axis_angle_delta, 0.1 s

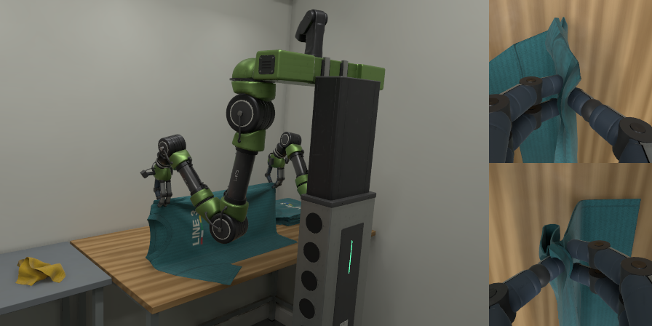R 451 -306 1046, 3 1 -100, -100 -8 -4, 0, tips 0 -12 144, 12 5 146, -12 4 145. L 453 308 1046, 4 0 -100, 100 -9 4, 1, tips 0 5 146, 12 -13 147, -12 -14 146. Base. Camera -837 1094 1449, 72 -67 -16, -67 -74 5

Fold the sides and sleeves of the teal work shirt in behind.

right position: 0.4 0.0 -0.3; thumb: 0.0 2.8 -1.7; index: 0.0 -2.2 -1.3; middle: 0.0 -2.2 -1.2
left position: 0.4 0.0 -0.3; gripper: 0.0; thumb: 0.0 -3.3 -2.3; index: 0.0 2.6 -1.3; middle: 0.0 2.5 -1.3
base: 0.0 0.0 0.0
